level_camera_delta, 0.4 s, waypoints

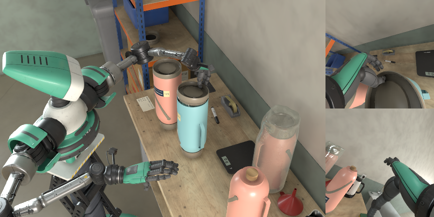R -42 1015 756, 77 64 -5, 64 -77 -5, 96, tips 15 -36 106, 21 130 107, 4 130 108, -13 131 105, -30 123 86. L 141 1081 1354, -3 100 -4, -60 -5 -80, 21, tips 15 -28 125, 23 -64 125, 6 -64 125, -10 -40 65, -22 -39 58. Camera 2393, -3 67 74, 100 4 0

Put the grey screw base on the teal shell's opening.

Rt500500500i500500500m500500500r500501499l499502497 L500494500500500500507t500502499i501496500m500496500r500500500l501500502
